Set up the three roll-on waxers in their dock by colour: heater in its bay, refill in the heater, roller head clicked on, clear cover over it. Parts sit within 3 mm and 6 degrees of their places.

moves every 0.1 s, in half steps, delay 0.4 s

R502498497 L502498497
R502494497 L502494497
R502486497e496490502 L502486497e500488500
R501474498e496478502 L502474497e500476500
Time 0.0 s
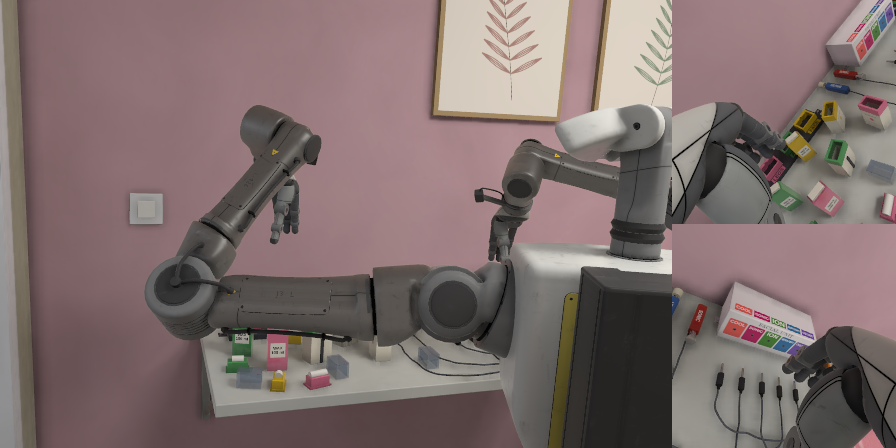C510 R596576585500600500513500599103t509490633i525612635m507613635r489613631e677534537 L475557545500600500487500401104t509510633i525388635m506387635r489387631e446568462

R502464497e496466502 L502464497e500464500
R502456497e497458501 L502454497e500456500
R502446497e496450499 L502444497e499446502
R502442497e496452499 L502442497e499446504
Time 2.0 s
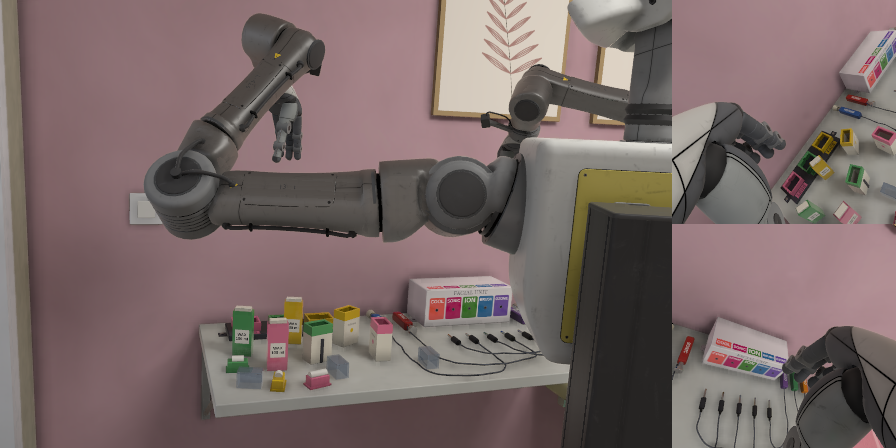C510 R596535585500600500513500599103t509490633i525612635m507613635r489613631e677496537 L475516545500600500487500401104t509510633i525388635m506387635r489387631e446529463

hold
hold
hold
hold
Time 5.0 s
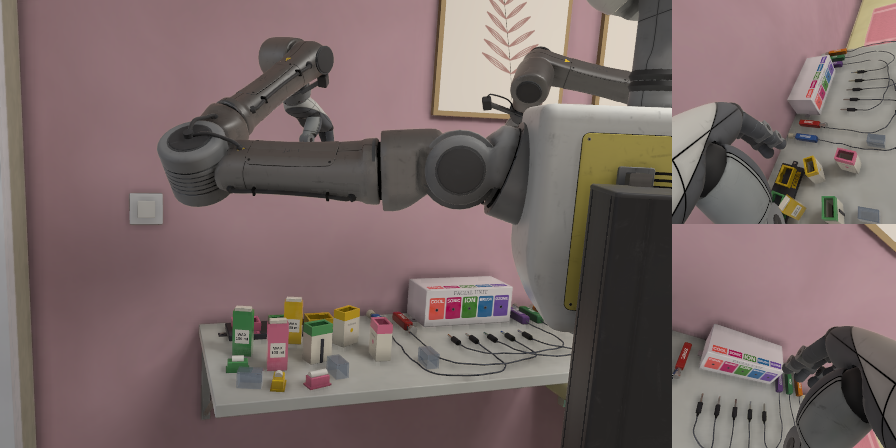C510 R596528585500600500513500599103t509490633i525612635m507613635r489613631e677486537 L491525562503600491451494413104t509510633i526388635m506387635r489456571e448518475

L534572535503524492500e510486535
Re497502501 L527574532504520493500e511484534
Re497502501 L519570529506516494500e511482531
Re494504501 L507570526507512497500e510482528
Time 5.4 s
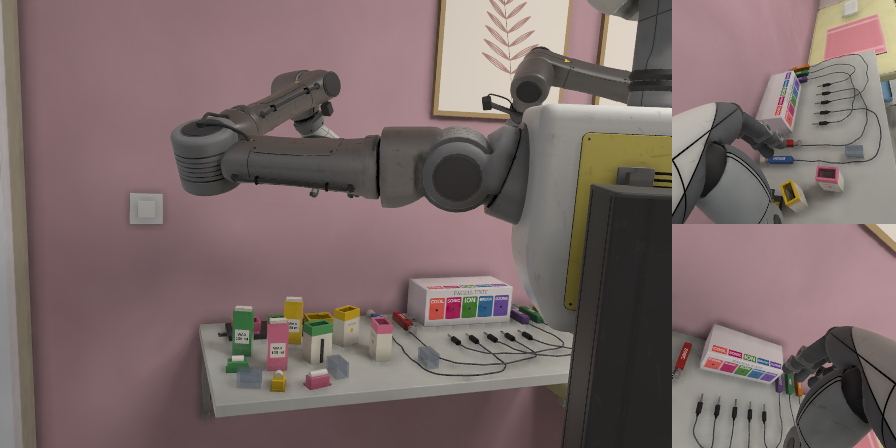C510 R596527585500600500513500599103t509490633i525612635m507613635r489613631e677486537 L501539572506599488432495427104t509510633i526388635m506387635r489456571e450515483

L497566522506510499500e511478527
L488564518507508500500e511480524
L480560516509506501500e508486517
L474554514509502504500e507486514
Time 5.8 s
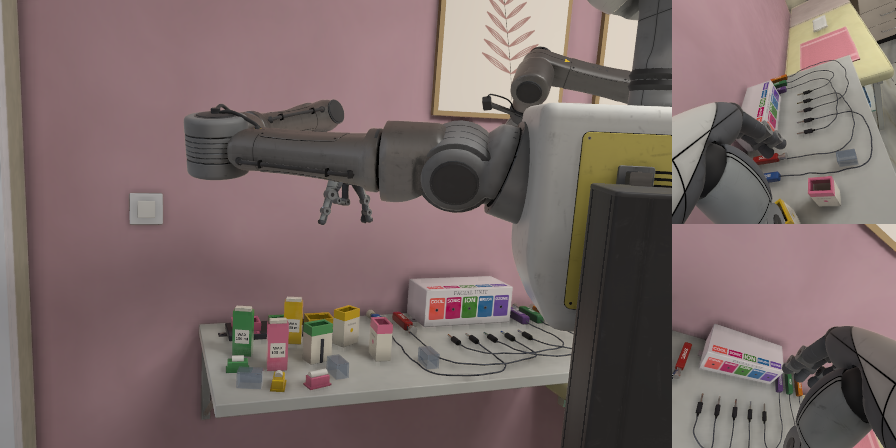C510 R596528585500600500513500599103t509490633i525612635m507613635r489613631e677486537 L507555580508599488421498438104t509510633i526388635m506387635r489456571e452511490

L472548510508500506500e507484514
L470542506508500506500e505490511
L468536505508500506500e505490511
L467530502506500506500e505494511
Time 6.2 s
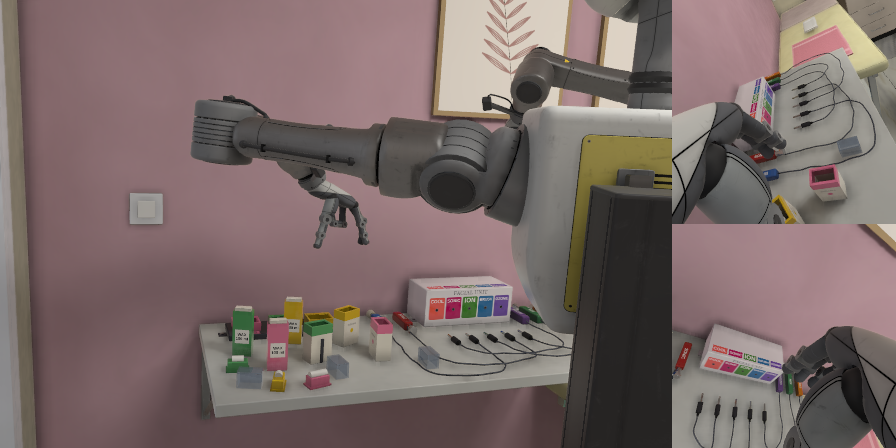C510 R596528585500600500513500599103t509490633i525612635m507613635r489613631e677486537 L504569585507599491418501443104t509510633i526388635m506387635r489456571e454506493

L471524500506500506500e504494508
L478516500e504496508
L484512499505498503500e503498507
L492504497
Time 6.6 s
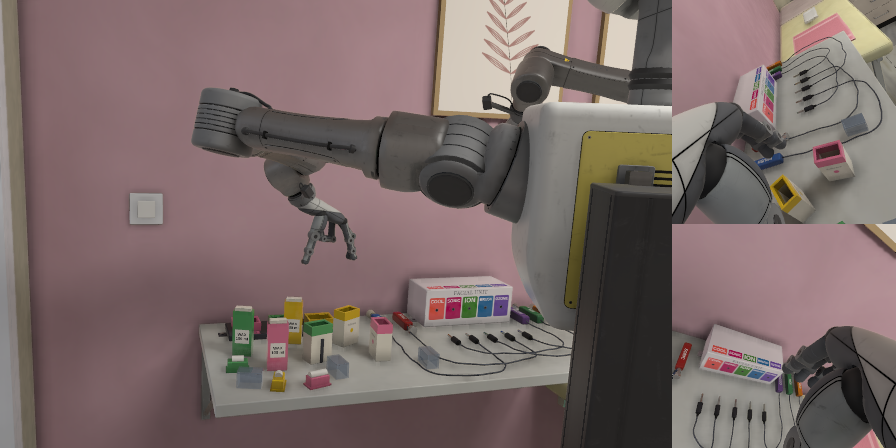C510 R596527585500600500513500599103t509490633i525612635m507613635r489613631e677485537 L497579587504600497417501444104t509510633i526388635m506387635r489456571e455502495

L498500496
L502498497
hold
hold
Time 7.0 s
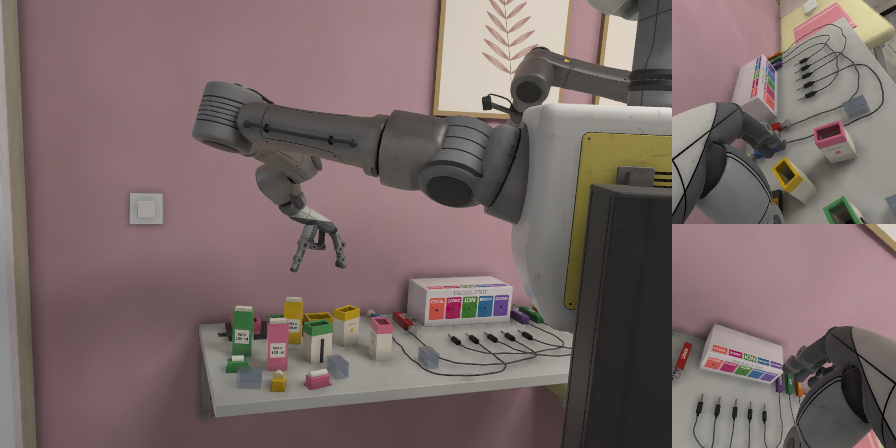C510 R596527585500600500513500599103t509490633i525612635m507613635r489613631e677485537 L492584588501600500418500443104t509510633i526388635m506387635r489456571e455500495

hold
hold
L503496495
L504494493
hold
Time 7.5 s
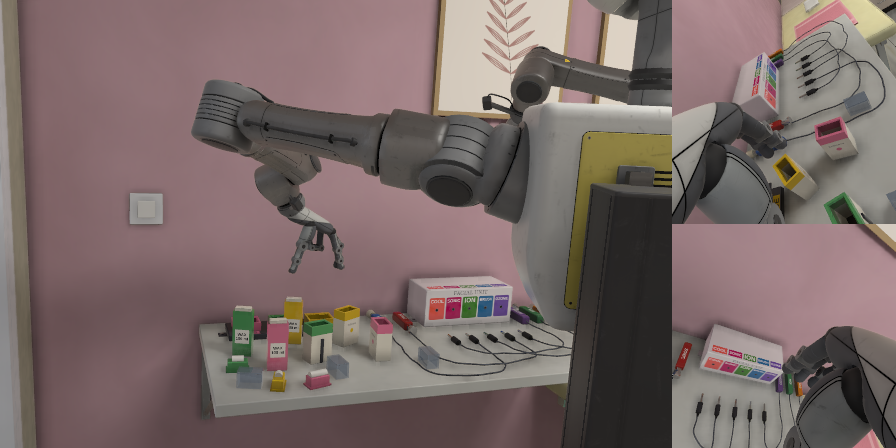C510 R596527585500600500513500599103t509490633i525612635m507613635r489613631e677485537 L491584588500600500418500443104t509510633i526388635m506387635r489456571e455500495

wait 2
L502500497500506500500t501496501i500503501m500502500
L503504495500514500500t501493501i500506501m500506500
L506510494500522500500t502490500i500509500m500509500
L506514494500528500500t502490500i500510500m500510500
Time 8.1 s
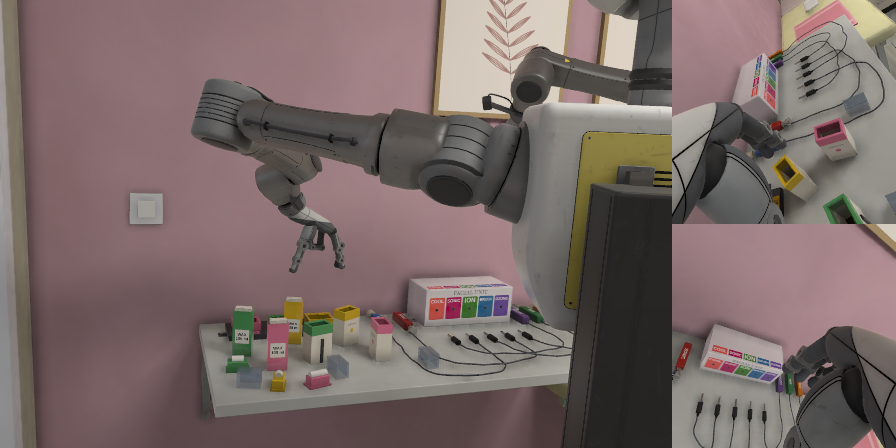C510 R596527584500600500513500599103t509490633i525612635m507613635r489613631e677485537 L492583587500600500418500443104t509510633i526388635m506387635r489456571e455500495

L504518493499534502500t502490500i500509499m500510500
L504520493500538500500t502490500i500509500m500510500
L503520495500538500500t502490500i500510500m500510500
L505520496500538500500t501496500i500505500m500505500
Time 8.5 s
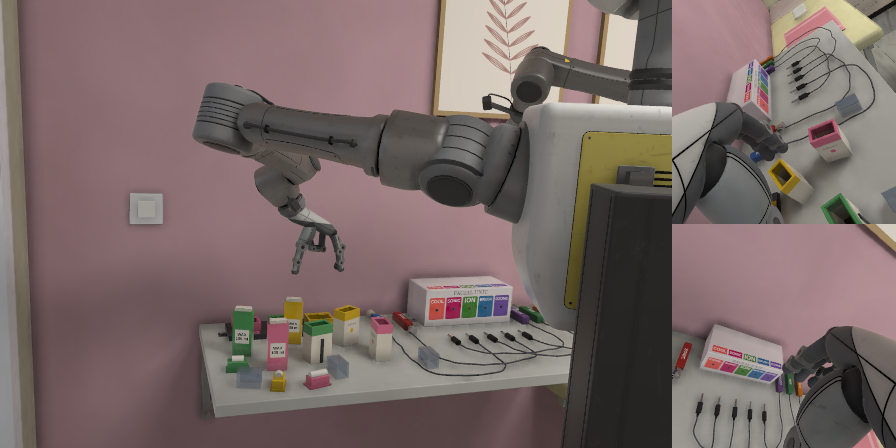C510 R596527585500600500513500599103t509490633i525612635m507613635r489613631e677485537 L492585587501600500413501451092t510502634i526395636m506393635r489456571e455502496

Re494502501 L505520496499538502500t501497500i500504500m500505500e521530540
L503520495499538502500t500496500
L502518497502538501500t501481498i499509500m500509499r500500498
L502520497502538501500t500499500i500501500m500501500r500501500
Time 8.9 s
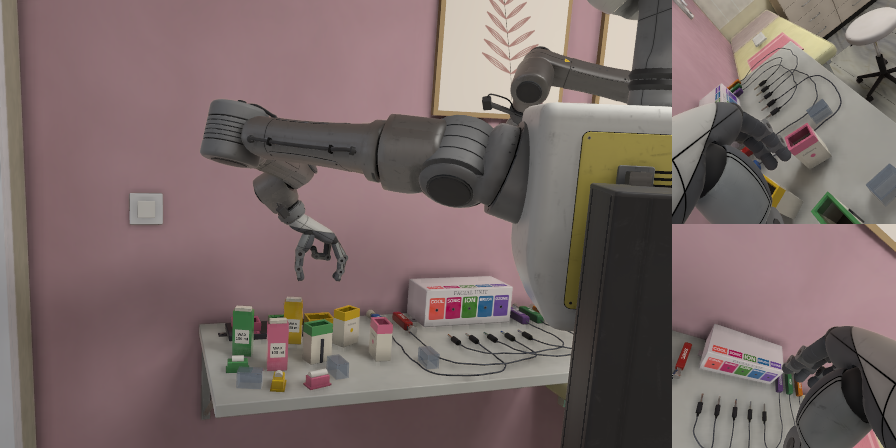C510 R596527585500600500513500599103t509490633i525612635m507613635r489613631e677485537 L492589586500600500403500475066t512489634i526408636m506407635r489456571e457508502

L503520495500538500500t499505500i500499500r500500501
L505520496499538502500r500500501
L504520498499538502500
L502520497499538502500
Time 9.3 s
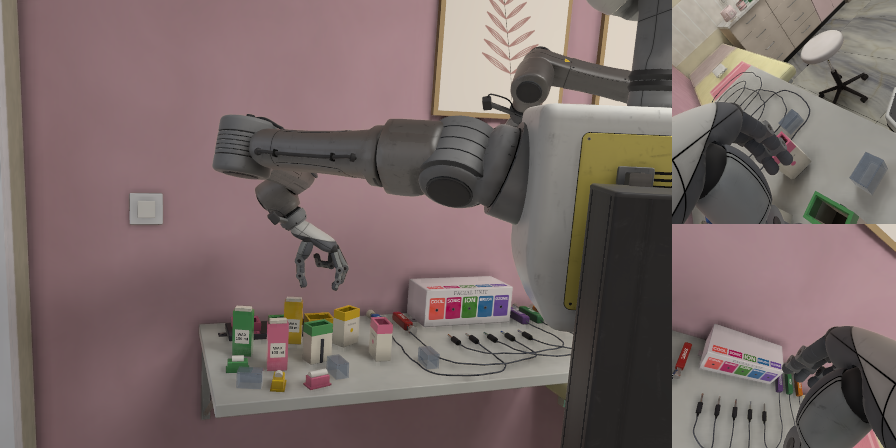C510 R596527585500600500513500599103t509490633i525612635m507613635r489613631e677485537 L493594586500600500400500503051t513481634i525413636m506413635r489456571e461513508

L502520497500538500500
L502520497500538500500e534522535
L502520497502538501500e536520540
L502520497501538503500
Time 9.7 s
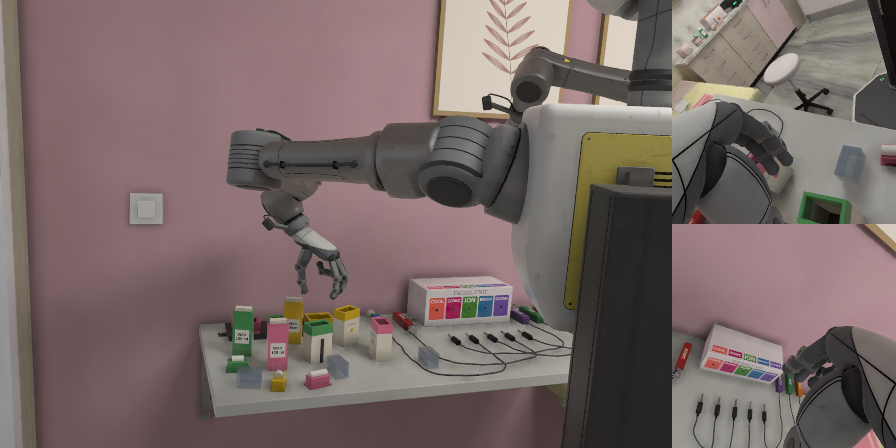C510 R596527585500600500513500599103t509490633i525612635m507613635r489613631e677485537 L493599586500600500405500530057t513485634i525413636m506412635r489457571e465520515

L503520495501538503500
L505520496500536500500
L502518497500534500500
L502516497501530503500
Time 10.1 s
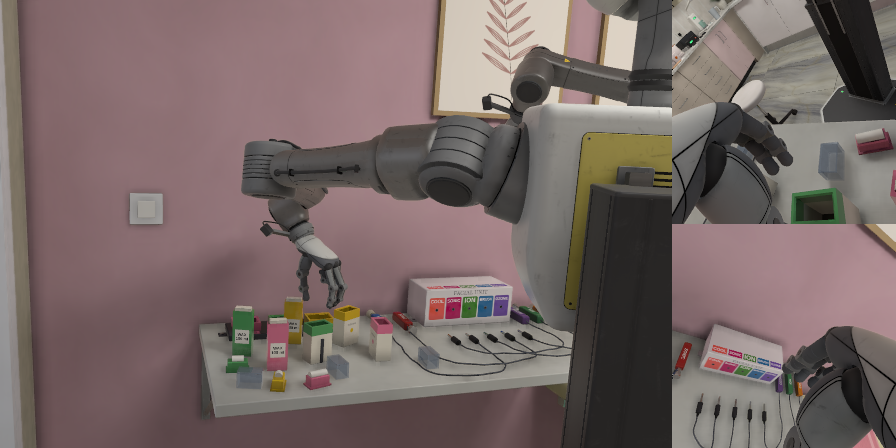C510 R596527585500600500513500599103t509490633i525612635m507613635r489613631e677485537 L493603586501600500417500555057t513486634i525413636m506412635r489457571e471524521

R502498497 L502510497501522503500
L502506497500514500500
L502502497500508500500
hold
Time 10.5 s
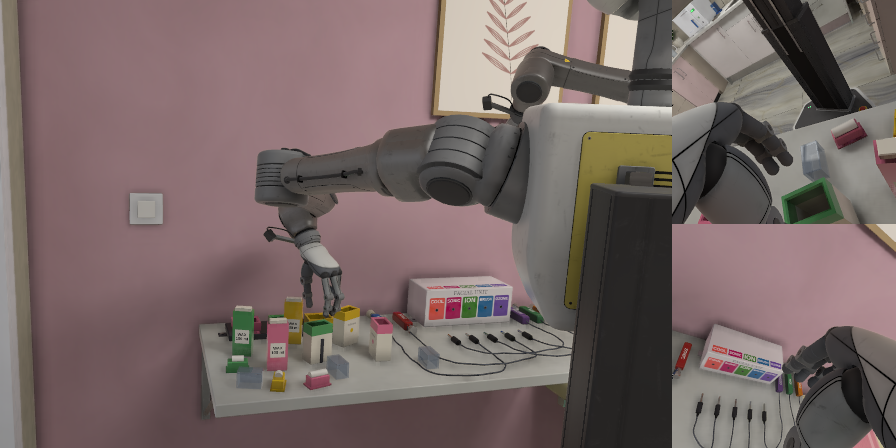C510 R596527585500600500513500599103t509490633i525612635m507613635r489613631e677485537 L493608586501600500434500575057t513486634i525413636m506412635r489457571e476528526

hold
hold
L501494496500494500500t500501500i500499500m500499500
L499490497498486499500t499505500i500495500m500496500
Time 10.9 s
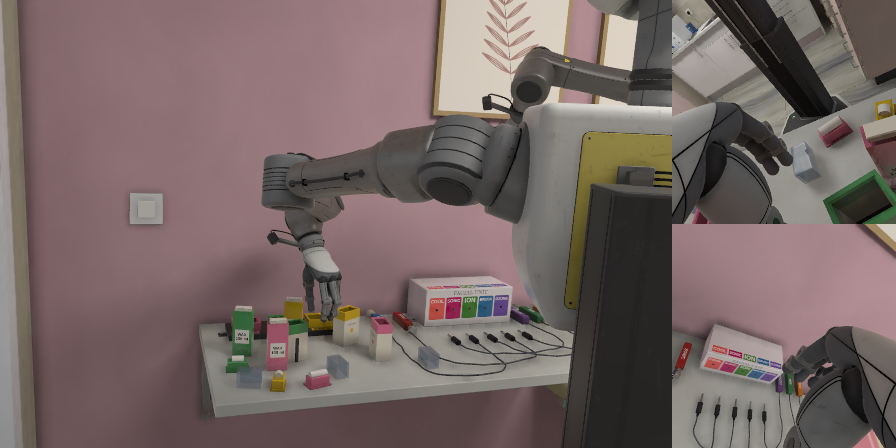C510 R596527585500600500513500599103t509490633i525612635m507613635r489613631e677485537 L493610586500600500444500583057t513486634i525413636m506412635r489457571e478530528

L497486498497478498500m500496500
L492484497494470498500
L487486498492466497500
L484488499492464497500
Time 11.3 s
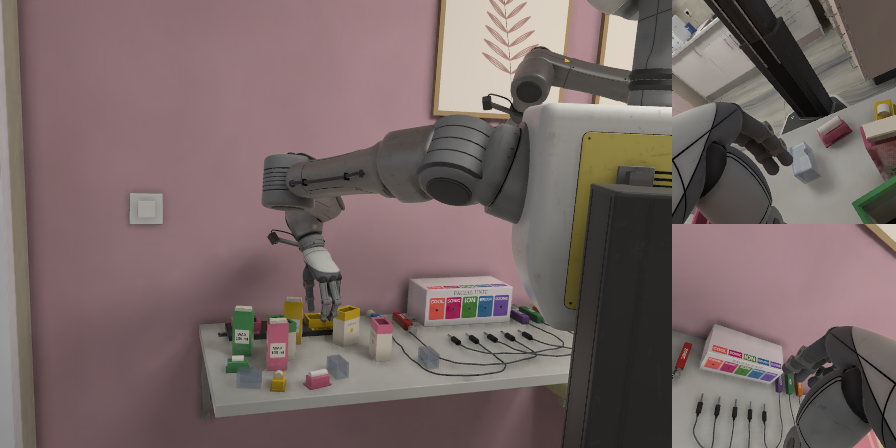C510 R596527585500600500513500599103t509490633i525612635m507613635r489613631e677485537 L493610586500600500443500582057t513486634i525412636m506412635r489457571e478529528

L484490499492462497500e504500505
L482490498492462497500
L482492498492462497500
L481494497491462499500
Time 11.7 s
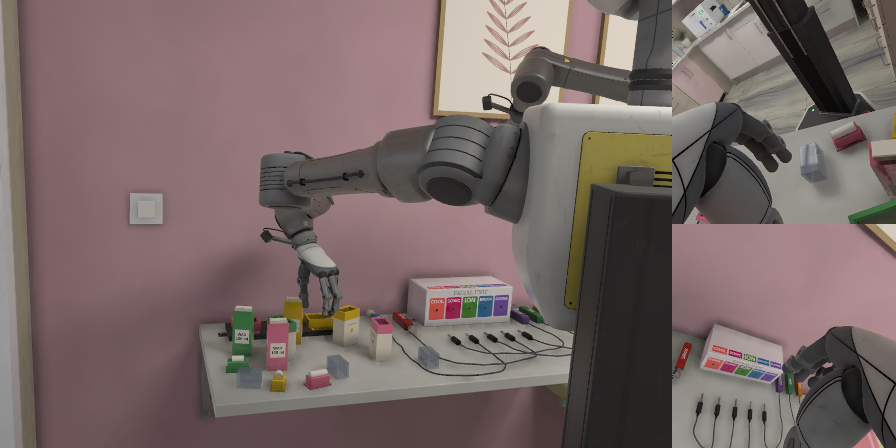C510 R596527585500600500513500599103t509490633i525612635m507613635r489613631e677485537 L491608586502600496428504569066t512490634i525408636m506408635r489457571e477529527

L481494497490462501500
L482496498490464501500
L482496498490464501500
L482496498490462501500
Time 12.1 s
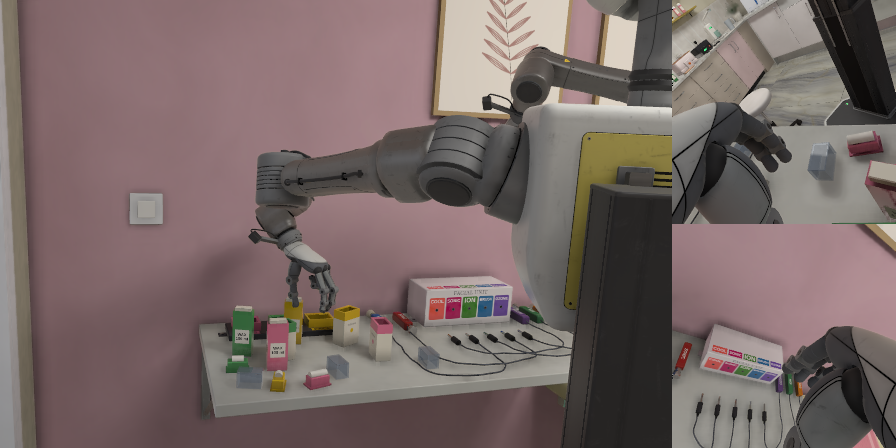C510 R596527585500600500513500599103t509490633i525612635m507613635r489613631e677485537 L487606586506599491412509546066t512490634i525408636m506408635r489457571e475528525

L482496498492462502500
L481496497491464503500
L481496497489464502500e499496497
L481498497489464502500
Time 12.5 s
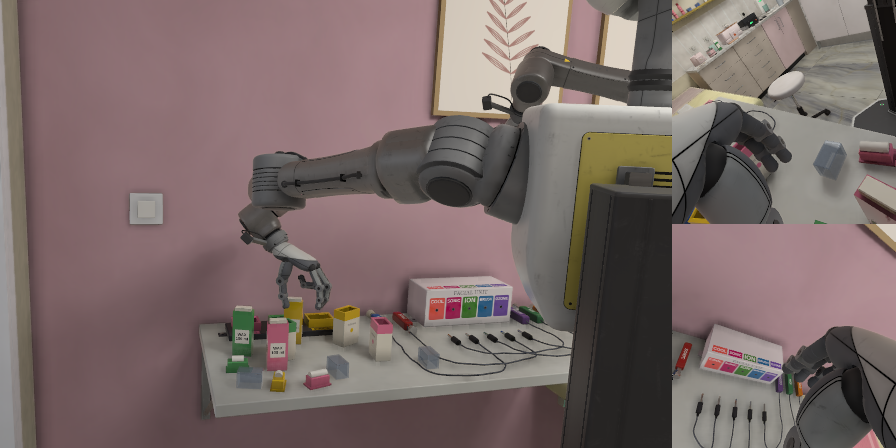C510 R596527585500600500513500599103t509490633i525612635m507613635r489613631e677485537 L483606586509599485403512520066t512490634i525408636m506408635r489457571e474529523

L482500498489464502500
L482502498488464504500
L482502498488464504500
L483502496489464505500
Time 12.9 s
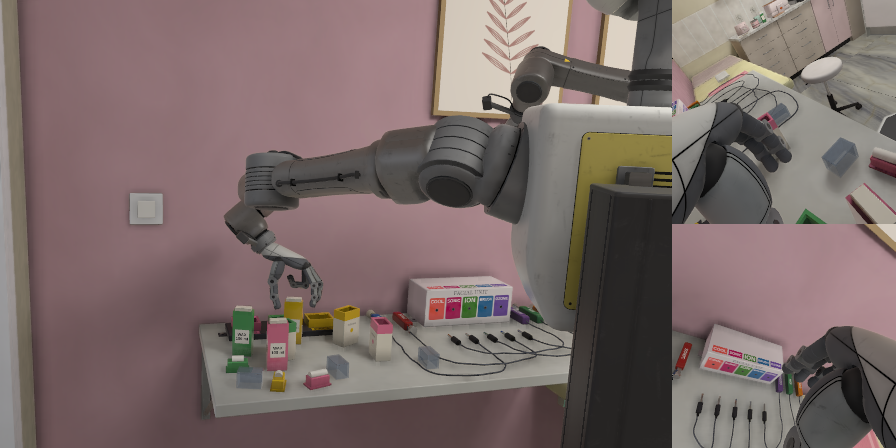C510 R596527585500600500513500599103t509490633i525612635m507613635r489613631e677485537 L479606586512597480401511492066t512490634i525408636m506408635r489457571e471528521

L488506497489466505500
L491508496489470505500
L497506498492478504500
L499504497495486504500
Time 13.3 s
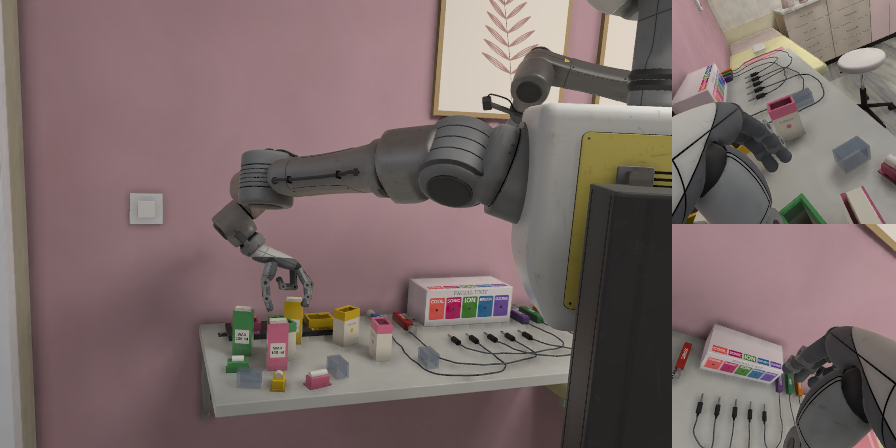C510 R596527585500600500513500599103t509490633i525612635m507613635r489613631e678485537 L474607586516596475406507466066t512490634i525408636m506408635r489457571e469527518

hold
hold
hold
L503514495
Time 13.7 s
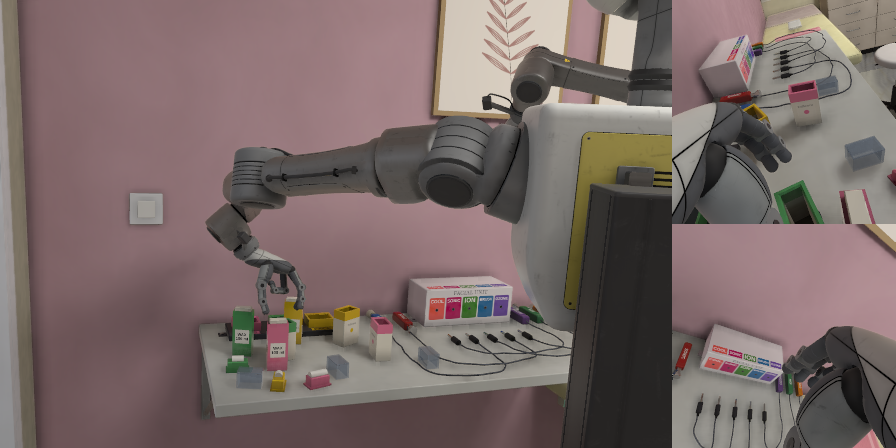C510 R596527585500600500513500599103t509490633i525612635m507613635r489613631e678485537 L472609586519594472416501446066t512491634i525408636m506408635r489457571e466527515

L503534495503498499500t500497500i500501500m500502500e519526522
L503546495t501494500i500504500m500505500
L504546498
L503538495t501495500i500504500m500505500
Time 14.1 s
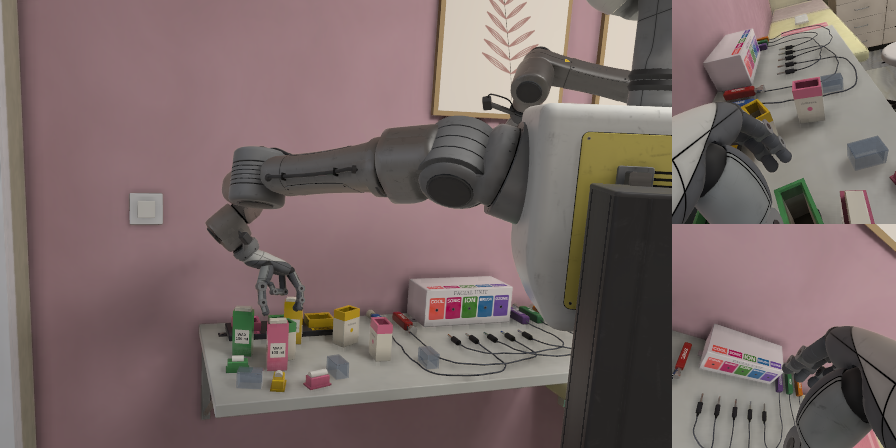C510 R596527585500600500513500599103t509490633i525612635m507613635r489613631e678485537 L472609586519594471417499444066t512491634i525408636m506408635r489457571e466526514

L505524496t500501500i500505500m500505500
L502510497i500505500m501500500
Li500505500m500499500
Lt500495500i500501500m500502500
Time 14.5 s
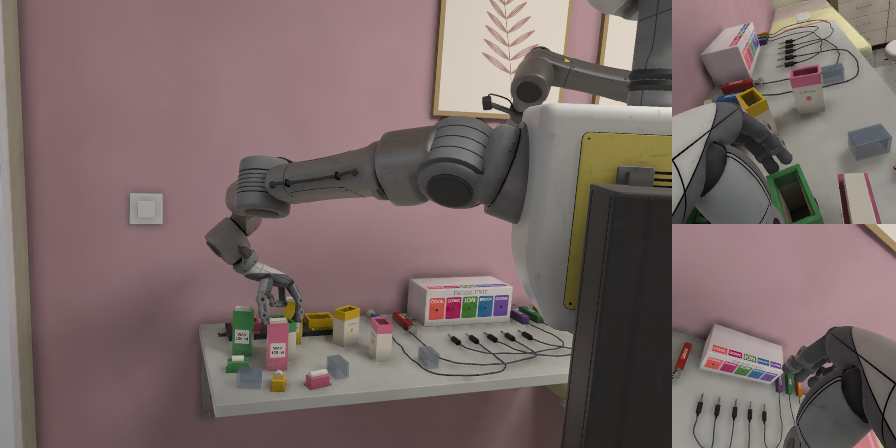C510 R596527585500600500513500599103t509490633i525612635m507613635r489613631e678485537 L472618586520594472417500444058t513486634i525411636m506412635r489457571e469532517

Lt501485499i500505499m500507499r500500498
Lt502477497i499509499m500511498r500500497
Lt502476496i499511498m500511497r500500497
Lt502476496i499513498m499513497r500500497
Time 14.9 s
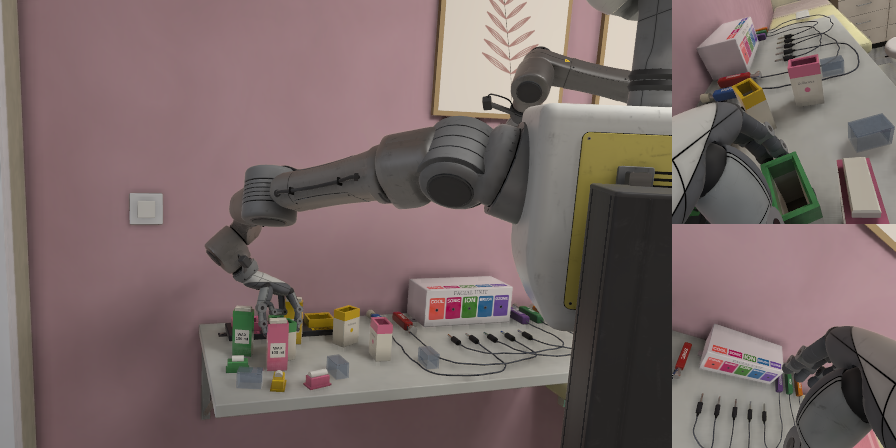C510 R596527585500600500513500599103t509490633i525612635m507613635r489613631e678485537 L472622586519594472417500444057t512488634i526415636m507413635r489457571e471535518

Lt502476496r500500497
L505494496t502476496r500500497
Lt502476496r500499497
Lt502476496m500512497r500499497
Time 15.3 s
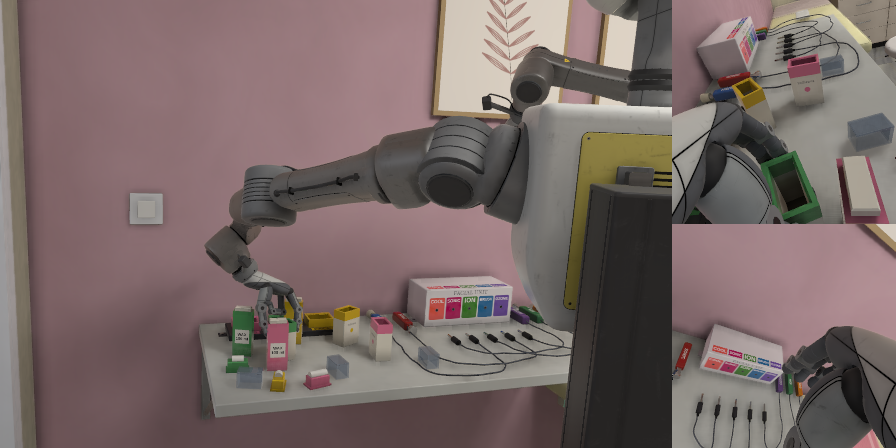C510 R596527585500600500513500599103t509490633i525612635m507613635r489613631e677485537 L472622586519594472417500444053t513484634i526416635m507415635r489457569e471535518

Lt502475496r500499497
Lt502475496r500499497
Lt502475495r500499498
L503488495t502475495r500499499
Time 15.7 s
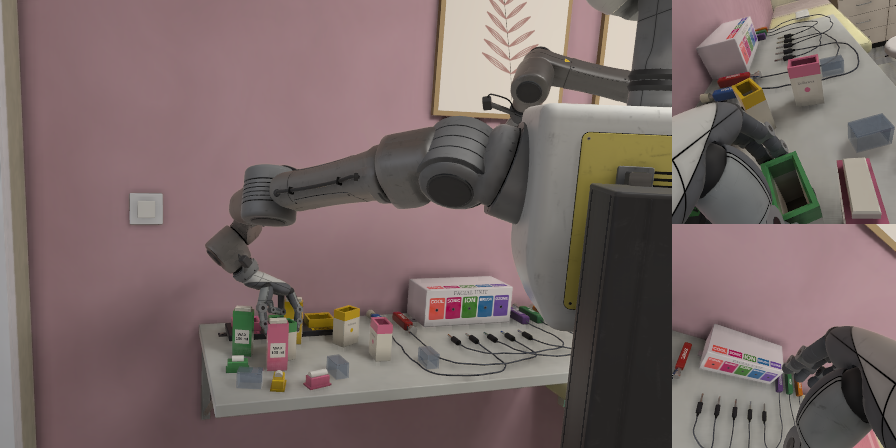C510 R596527585500600500513500599103t509490633i525612635m507613635r489613631e678485537 L472622586519594472417500444052t513485634i526416635m506416635r489456565e470535518

L502476497500498500500t502475495r500499499
L502466497501492503500t502476496
L505462496500484507500t502476496
L503456495501474510500t502476496
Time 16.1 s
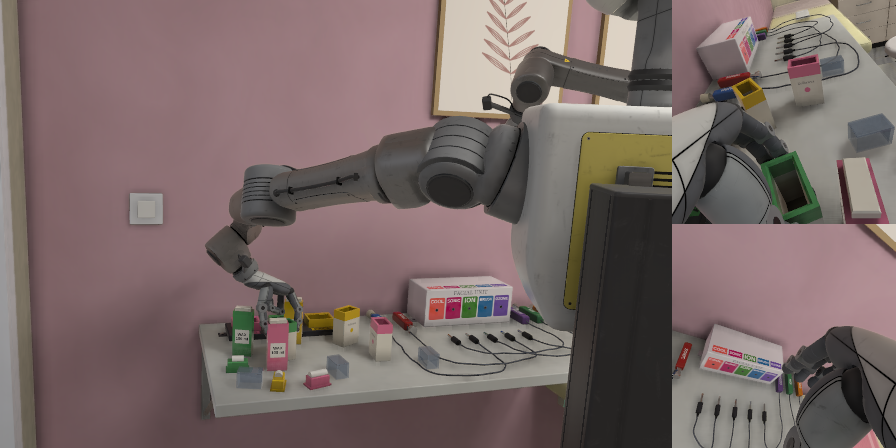C510 R596527585500600500513500599103t509490633i525612635m507613635r489613631e678485537 L472622586519594472417500444052t513485634i526416635m507416635r489455561e470535518

L503448495502468511500t502476496
L502444497503464514500t502476496
L504444501504462512500t502476496e474428466
L504446505504462512500t502476496
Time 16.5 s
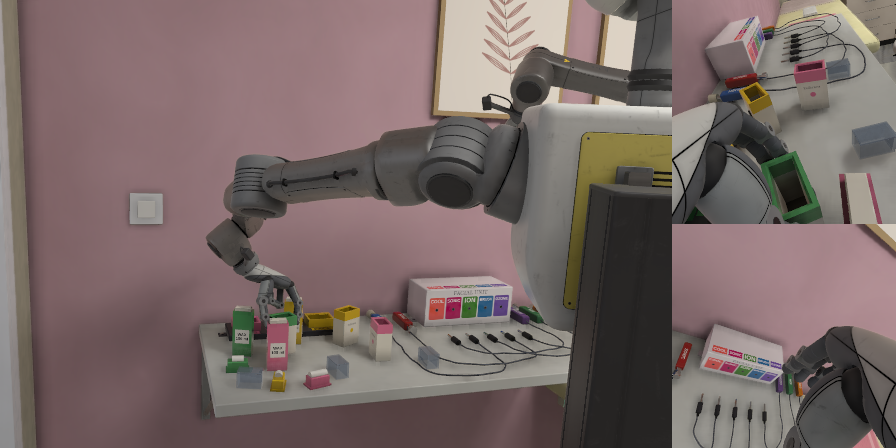C510 R596528585500600500513500599103t509490633i525612635m507613635r489613631e678485537 L472617586519594473421498439052t513485634i526416635m507416635r489454560e466529513

L502446508502462511500t502476496
L501446510502462511500t502476496
L501448513503462509500t502476496
L502450516503462509500t502476496
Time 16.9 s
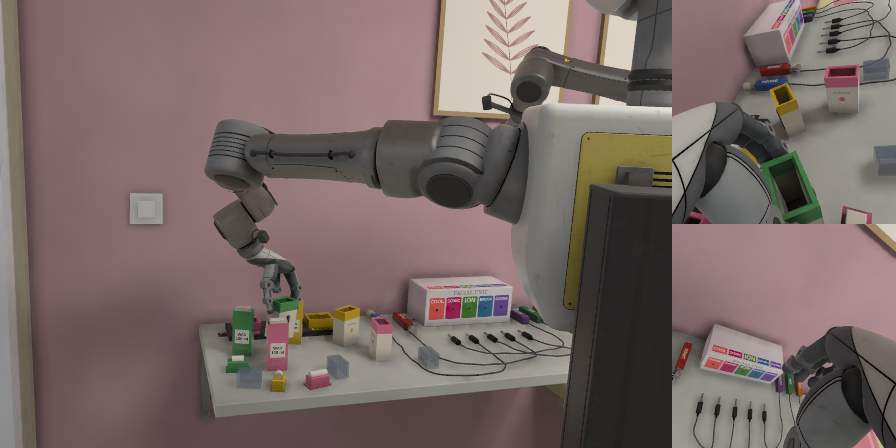C510 R596527584500600500513500599103t509490633i525612635m507613635r489613631e678485537 L472607586516596479439493421052t513485634i526416635m507416635r489454560e458514503

L501452520503460509500t502476496
L503454524506460509500t502476496
L503456528506460509500t502476496
L502460530504460508500t502476496
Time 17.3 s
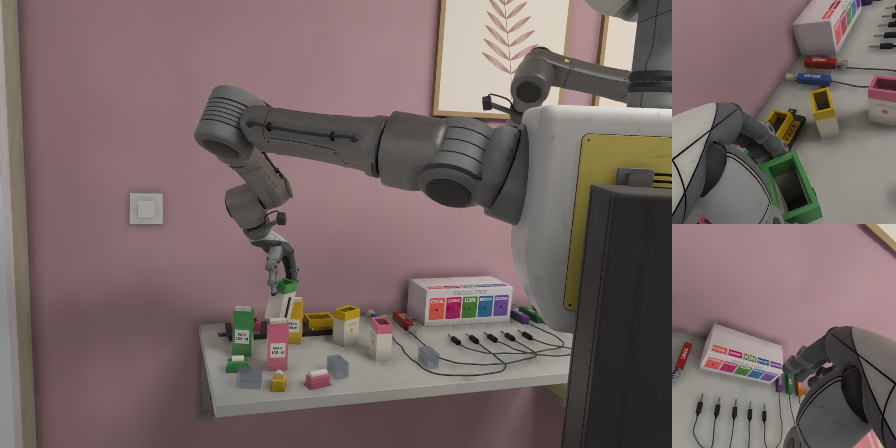C510 R596527585500600500513500599103t509490633i525612635m507613635r489613631e678485537 L472597589513598484463490407052t513485634i526416635m507416635r489454560e456502497

L501462532506460506500t502476496
L501464534507460507500t502476496
L500466536507460507500t502476496
L502468537507460504500t502476495
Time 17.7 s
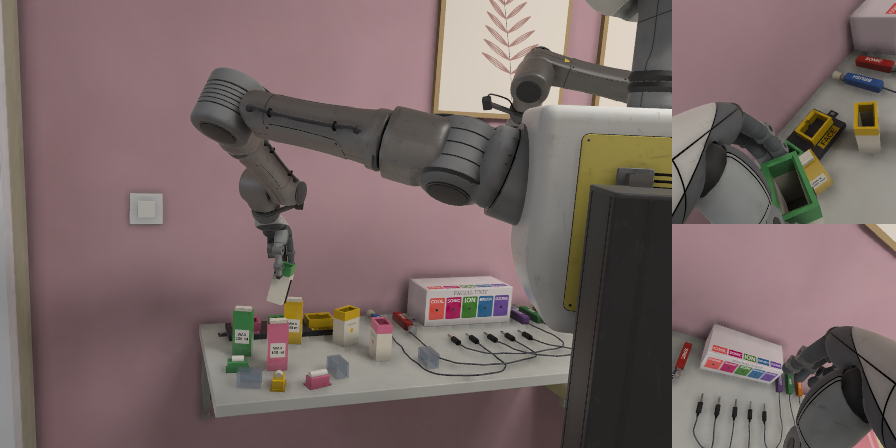C510 R596527585500600500513500599103t509490633i525612635m507613635r489613631e677485537 L472588595510599491491491401052t513485634i526416635m507416635r489454560e455496495

L501468539507462504500t502476495
L501470539507462504500t502476496
L501470539507460504500t502476496
L501472539508460503500t502476496i498512498
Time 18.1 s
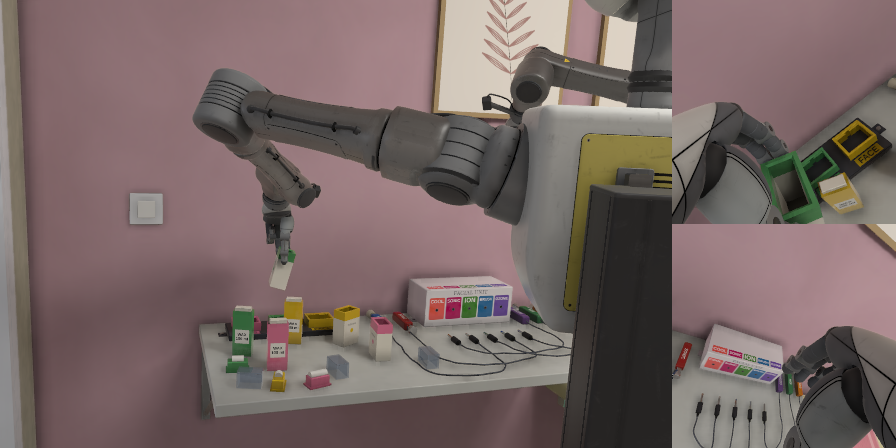C510 R596527585500600500513500599103t509490633i525612635m507613635r489613631e677485537 L471581603507600497521495402052t513485634i526416635m507416635r489454560e456497497

L498474539508460503500t502476496e526512548
L501478542508462503500t502476496
L502484544508462503500t502475496
L501496542509460501500t502475496
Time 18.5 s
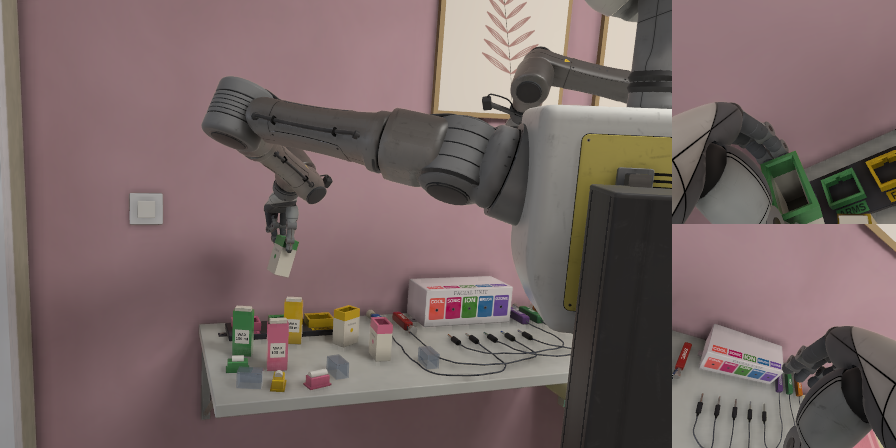C510 R596527585500600500513500599103t509490633i525612635m507613635r489613631e677485537 L470575612505600503547500412052t513485634i526416635m507416635r489454560e459499503

L501510539507460500500t502475496
L501524532507462500500t502475495
L501536524510462499500t502476495
L501542513510462499500t502475495
